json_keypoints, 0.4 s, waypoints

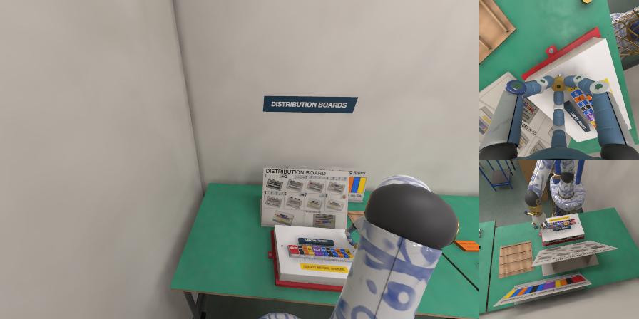R 426 -273 118, 0 0 -100, -47 88 0, 19, tips 0 -18 145, 15 9 145, -15 8 145. Base. Camera 30 158 720, 86 6 -51, 7 -100 0
{"arm": {"points": [425.1, -272.9, 237.7, 434.8, -290.3, 117.8, 416.7, -256.0, 117.6], "thumb": [0.0, -18.1, 145.4], "index": [15.0, 8.7, 145.0], "middle": [-14.8, 7.8, 145.3]}, "base": [0.0, 0.0, 0.000]}

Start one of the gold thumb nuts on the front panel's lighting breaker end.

{"arm": {"points": [424.2, -271.4, 222.7, 430.4, -282.3, 102.8, 419.1, -260.9, 102.7], "thumb": [0.0, -8.3, 140.7], "index": [3.0, 1.7, 138.0], "middle": [-1.8, -0.2, 138.3]}}
